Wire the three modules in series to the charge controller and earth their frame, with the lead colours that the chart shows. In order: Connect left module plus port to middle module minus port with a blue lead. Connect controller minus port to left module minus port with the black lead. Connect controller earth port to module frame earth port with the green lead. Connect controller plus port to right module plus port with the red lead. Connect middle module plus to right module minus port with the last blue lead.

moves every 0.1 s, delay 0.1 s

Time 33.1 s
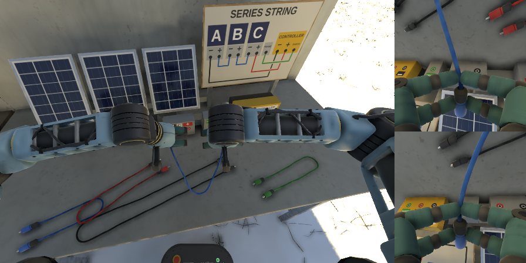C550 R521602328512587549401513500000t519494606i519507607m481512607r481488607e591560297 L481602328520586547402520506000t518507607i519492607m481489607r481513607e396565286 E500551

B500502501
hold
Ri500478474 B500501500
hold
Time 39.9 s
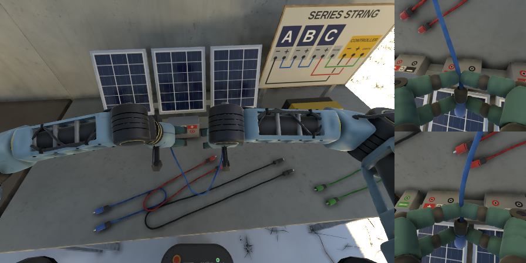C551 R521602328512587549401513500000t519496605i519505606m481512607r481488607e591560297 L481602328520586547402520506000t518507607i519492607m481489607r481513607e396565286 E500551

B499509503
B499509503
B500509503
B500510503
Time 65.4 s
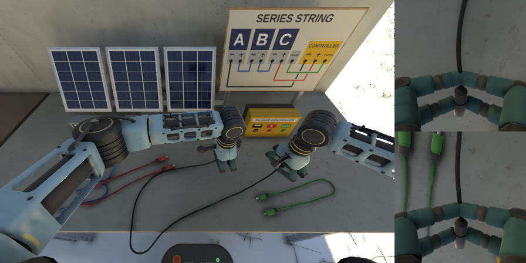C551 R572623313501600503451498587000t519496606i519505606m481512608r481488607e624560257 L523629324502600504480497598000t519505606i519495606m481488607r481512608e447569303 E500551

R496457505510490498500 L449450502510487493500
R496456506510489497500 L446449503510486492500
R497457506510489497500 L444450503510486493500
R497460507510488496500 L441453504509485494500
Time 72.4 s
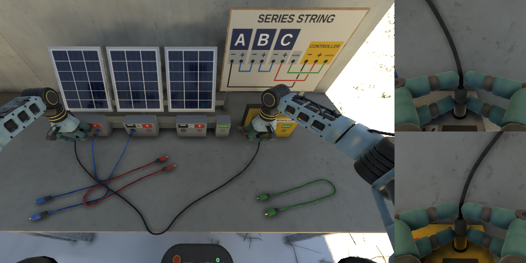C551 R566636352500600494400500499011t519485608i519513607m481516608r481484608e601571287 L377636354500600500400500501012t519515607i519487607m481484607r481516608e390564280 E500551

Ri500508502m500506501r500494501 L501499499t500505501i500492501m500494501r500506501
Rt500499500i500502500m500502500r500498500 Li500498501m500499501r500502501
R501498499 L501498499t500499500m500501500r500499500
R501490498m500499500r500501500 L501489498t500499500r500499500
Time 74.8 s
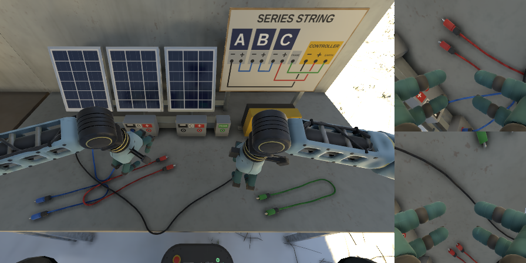C550 R533614306496599511486510402030t519477609i519523609m481523609r481477609e610564281 L457613319508596528449528418030t519523609i519477609m481477609r481523609e382560270 E500551

R477509476496473496500 L556509483497482490500
R482507481497479497500 L544507486497486493500e528516527
R487505486498485499500 L533505489498489495500e522511520
R493502492498491500500 L519502494499494497500
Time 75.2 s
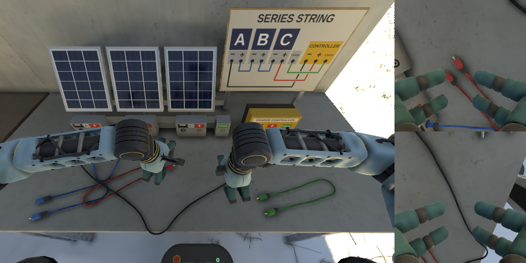C550 R525617298498600506518506402030t519477609i519523609m481523609r481477609e602567287 L476617314512596526471528409030t519523609i519477609m481477609r481523609e394568283 E500551

R497501496499496500500
R499500498
hold
hold
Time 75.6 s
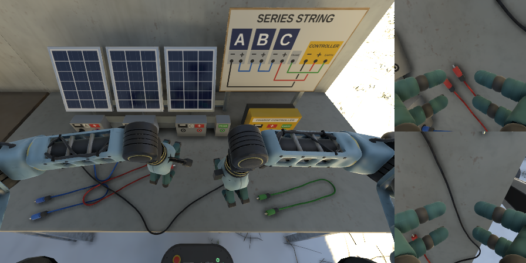C550 R524618297498600504523505403030t519477609i519523609m481523609r481477609e601568288 L480617313513596526475528407030t519523609i519477609m481477609r481523609e398569286 E500551

hold
L500500498
hold
L499500498
hold
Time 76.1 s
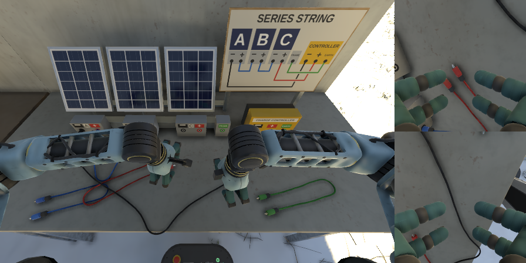C550 R524618297498600504523505403030t519477609i519523609m481523609r481477609e601568288 L480617313513596526475528407030t519523609i519477609m481477609r481523609e397569286 E500551

hold
hold
B500499500
B500492500
B500479500
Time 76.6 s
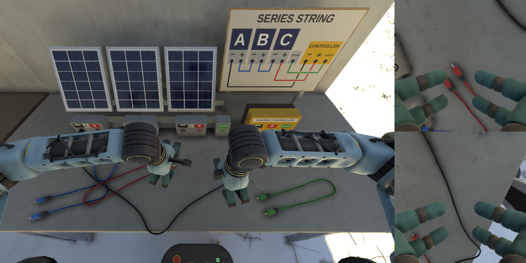C550 R524618297498600504523505403030t519477609i519523609m481523609r481477609e601568288 L479617313513596526475528407030t519523609i519477609m481477609r481523609e397569286 E500551

B500465500
B500454500
B500447500
B501444500
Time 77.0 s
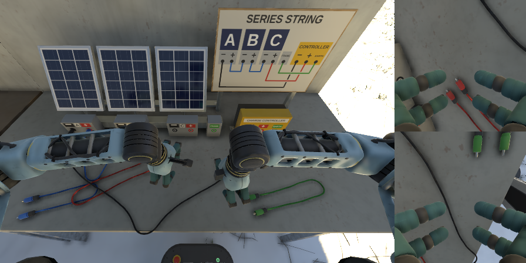C550 R525617297498600504523505403030t519477609i519523609m481523609r481477609e603568288 L481617313513596526475528408030t519523609i519477609m481477609r481523609e400569286 E500551

B501448500
B500456500
B500467500
B500481500
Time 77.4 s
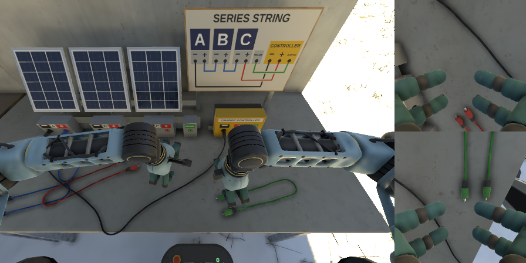C551 R523618297497600504523505403030t519477609i519523609m481523609r481477609e599568288 L479617313512596526475528407030t519523609i519477609m481477609r481523609e396569285 E500551

hold
hold
hold
hold
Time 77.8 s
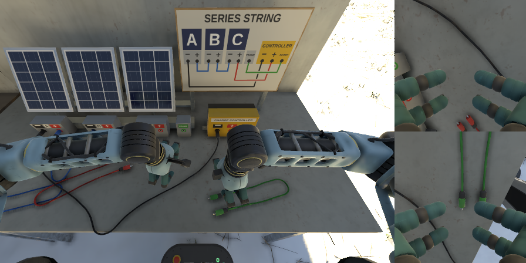C550 R523618297497600504523505403030t519477609i519523609m481523609r481477609e600568289 L479617313513596526475528407030t519523609i519477609m481477609r481523609e396569285 E500551

L504499499
hold
hold
hold
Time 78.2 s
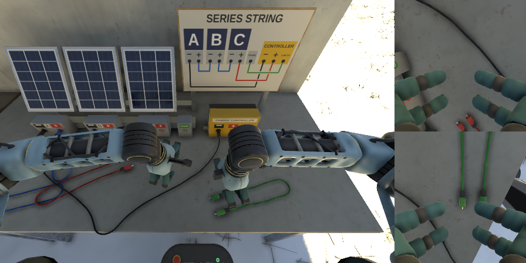C550 R523618297497600504523505403030t519477609i519523609m481523609r481477609e600568288 L479617313513596526475528407030t519523609i519477609m481477609r481523609e397569286 E500551

hold
R499508499
R499518498499500499500
R498529498498500499500
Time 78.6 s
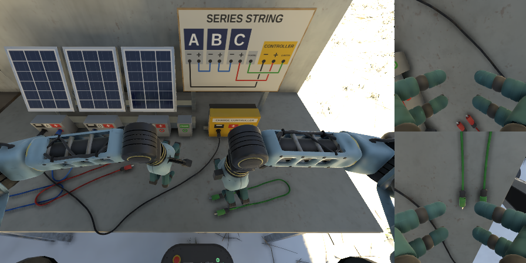C550 R524618297498600504523505403030t519477609i519523609m481523609r481477609e601568288 L480617313513596526475528407030t519523609i519477609m481477609r481523609e397569286 E500551

R497535498497500498500
R497533498
R498526498498500499500
R499514498
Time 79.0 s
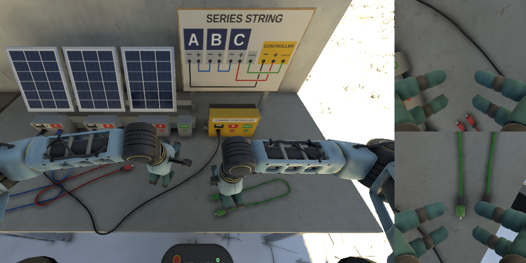C550 R523630296500600501523501403030t519477609i519523609m481523609r481477609e599573288 L479617313513596526475528407030t519523609i519477609m481477609r481523609e397569286 E500551

R500506498
hold
hold
hold
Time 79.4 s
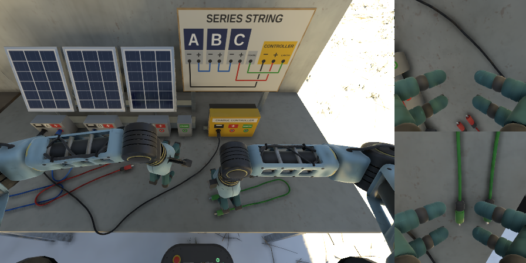C550 R522634296500600500523500403030t519477609i519523609m481523609r481477609e598575288 L479617313513596526475528407030t519523609i519477609m481477609r481523609e397569286 E500551

R500505499
R500510499t500503499i500495498m500495498r500505498
R500515499501501500500t500501500i500499500m500499500r500501500
R500516499t500505498i500493497m500492497r500507497
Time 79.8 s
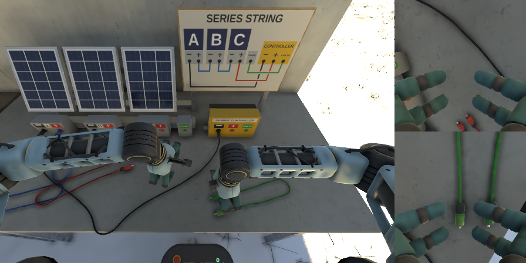C550 R522636296500600500523500403027t519478608i519521608m481521608r481479608e598575287 L479617313513596526475528407030t519523609i519477609m481477609r481523609e397569286 E500551

R501516499t500500501i500500501m500499500r500500501
R501515499t500500501m500501501r500499501
R501515500
R500514499t500505500i500496501m500496501r500504501
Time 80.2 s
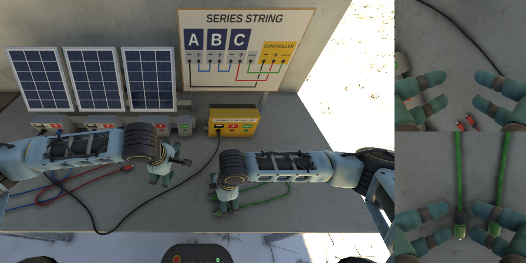C550 R523642296500600500522500403025t519479609i519520608m481519608r481480609e598577286 L479617313513596526475528407030t519523609i519477609m481477609r481523609e397569286 E500551

R500510499
R500504499t500505500i500495500r500505500
Rt500505500i500495500m500495500r500505500
Rt500505500i500495500m500495500r500505500
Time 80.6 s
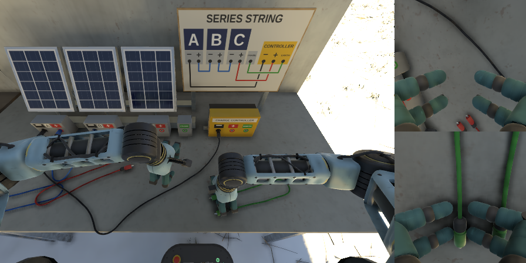C550 R522645296500600501522501403015t519485609i519516609m481515609r481484609e597579286 L479617313513596526475528408030t519523609i519477609m481477609r481523609e397569286 E500551

Rt500505500i500495500m500500501r500500501
Rt500505500i500495500m500501500r500499500
Rt500505500i500495500
Rt500505500i500495500
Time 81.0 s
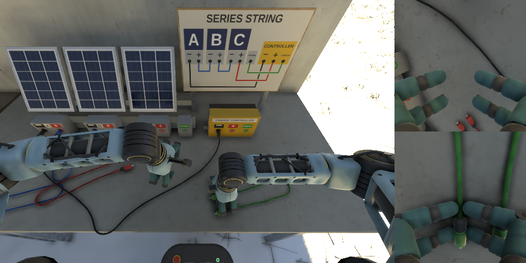C550 R522645296500600501522501403003t519491609i519510609m481514609r481485609e598579286 L479617313513596526475528407030t519523609i519477609m481477609r481523609e397569286 E500551

Rt500505500i500495500
Rt500503497i500495496m500494497r500506497
Rt500511490i500483485m500483487r500517487
Rt500516483i500476474m500476476r500524476
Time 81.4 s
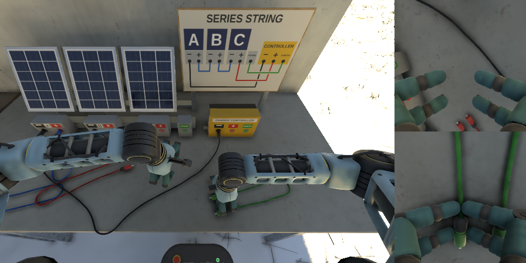C550 R523645296500600501522501403001t519492609i519509609m481514608r481486608e598579286 L479617313513596526475528407030t519523609i519477609m481477609r481523609e397569286 E500551

Rt500518481i500475470m500475472r500524473
R500498499t500516483i500477473m500476473
R500489499i500478474r500523475
R499478502
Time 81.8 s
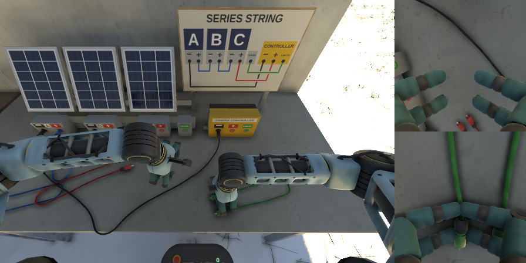C550 R523645296500600500522500402000t519494607i519506607m481512607r481488607e597579286 L479617313513596526475528407030t519523609i519477609m481477609r481523609e397569286 E500551

R497473512
R494474526 L502500498
R489479542 L509501494498497500500
R486483554t500516485 L518503489496494500500
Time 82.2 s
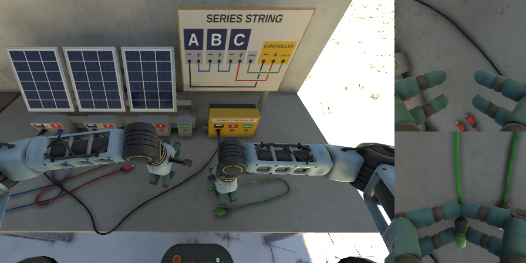C550 R521636302500600501522501402000t519494607i519506607m481512607r481488607e597576288 L480617312513596526475528407030t519523609i519477609m481477609r481523609e397569286 E500551

R485486557 L531506481494490500500
R487488552 L542509475492487500500
R490491540 L552511469491484501500
R493493528 L557513465490482501500
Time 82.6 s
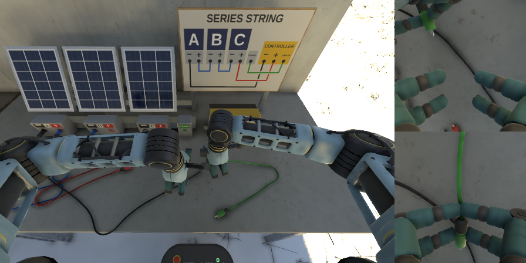C551 R516631322500600500522500403000t519495607i519506607m481512607r481488607e589572294 L492620305509598519488520403030t519523609i519477609m481477609r481523609e408574292 E500551

R497497515 L560515463490481502500e570522513
L559519463490481502500e568520505
L554521467491483502500
L548523471492485502500
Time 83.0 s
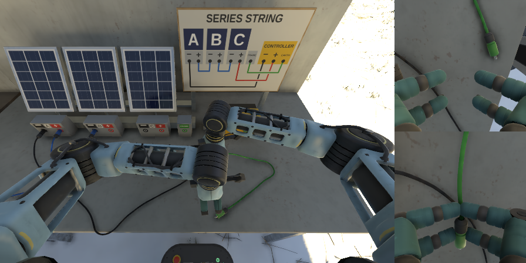C551 R515630327500600500522500402000t519495607i519506607m481512607r481488607e585571296 L512626292503600508511508401030t519523609i519477609m481477609r481523609e433582297 E500551

R499499499 L537520477494488501500
L526516483495491500500
L514509490
L506504495499498499500
